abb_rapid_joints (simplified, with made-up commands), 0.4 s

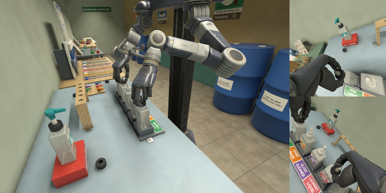R joints 17 47 -79 110 15 -96 64, 421 15 956, 0 1 -100, 99 15 0, 27, tips 15 27 124, 24 69 125, 6 68 125, -10 43 56, -22 42 51. L joints 65 54 -85 110 25 -87 59, 489 279 956, 0 0 -100, -92 -40 0, 27, tips 16 -26 124, 24 -68 125, 6 -67 125, -10 -40 63, -22 -40 57. Torso joints 630. Base. Camera 759 663 1222, -53 -71 -46, -79 62 -5
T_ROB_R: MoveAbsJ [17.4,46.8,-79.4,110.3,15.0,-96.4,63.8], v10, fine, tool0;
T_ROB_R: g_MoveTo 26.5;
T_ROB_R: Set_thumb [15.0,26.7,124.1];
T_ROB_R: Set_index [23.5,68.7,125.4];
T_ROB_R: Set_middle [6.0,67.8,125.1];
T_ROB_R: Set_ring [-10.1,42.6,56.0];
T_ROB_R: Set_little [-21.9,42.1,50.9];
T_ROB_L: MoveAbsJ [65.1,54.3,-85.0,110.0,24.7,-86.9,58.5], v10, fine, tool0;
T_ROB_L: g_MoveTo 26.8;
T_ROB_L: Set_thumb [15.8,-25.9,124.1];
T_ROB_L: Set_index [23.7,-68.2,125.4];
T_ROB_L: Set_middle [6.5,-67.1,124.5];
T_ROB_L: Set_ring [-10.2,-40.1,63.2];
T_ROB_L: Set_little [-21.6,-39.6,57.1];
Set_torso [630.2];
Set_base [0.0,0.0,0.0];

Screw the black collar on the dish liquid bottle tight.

T_ROB_R: MoveAbsJ [2.3,47.9,-72.7,101.8,9.3,-114.6,88.3], v200, fine, tool0;
T_ROB_R: g_MoveTo 12.0;
T_ROB_R: Set_thumb [16.9,42.1,120.1];
T_ROB_R: Set_index [22.3,60.3,123.4];
T_ROB_R: Set_middle [6.3,61.1,122.9];
T_ROB_R: Set_ring [-10.2,42.8,55.7];
T_ROB_R: Set_little [-21.3,41.3,51.2];
T_ROB_L: MoveAbsJ [75.0,60.0,-87.1,106.5,49.8,-65.5,19.6], v100, fine, tool0;
T_ROB_L: g_MoveTo 11.8;
T_ROB_L: Set_thumb [15.8,-38.8,121.1];
T_ROB_L: Set_index [22.9,-59.9,123.5];
T_ROB_L: Set_middle [5.6,-61.8,123.5];
T_ROB_L: Set_ring [-10.1,-40.0,59.8];
T_ROB_L: Set_little [-20.7,-40.6,54.3];
Set_base [-0.2,0.2,0.0];
